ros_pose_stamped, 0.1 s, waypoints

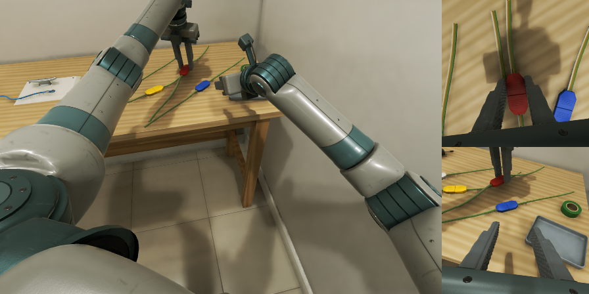R 651 359 116, 47 68 -56, 82 -57 0, 54. L 757 615 45, 17 6 -98, 33 -95 0, 31. Camera 122 46 524, 55 35 -76, 54 -84 0
right_pose: {position: {x: 0.6507, y: 0.3591, z: 0.1159}, orientation: {x: -0.782, y: -0.411, z: -0.415, w: 0.219}}
right_gripper: {position: 0.0542}
left_pose: {position: {x: 0.7569, y: 0.6146, z: 0.0446}, orientation: {x: -0.982, y: -0.165, z: -0.086, w: 0.015}}
left_gripper: {position: 0.0313}

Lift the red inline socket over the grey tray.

right_pose: {position: {x: 0.6553, y: 0.3573, z: 0.1157}, orientation: {x: -0.783, y: -0.409, z: -0.416, w: 0.218}}
left_pose: {position: {x: 0.7694, y: 0.4793, z: 0.0799}, orientation: {x: -0.972, y: -0.220, z: -0.086, w: 0.017}}
left_gripper: {position: 0.0211}
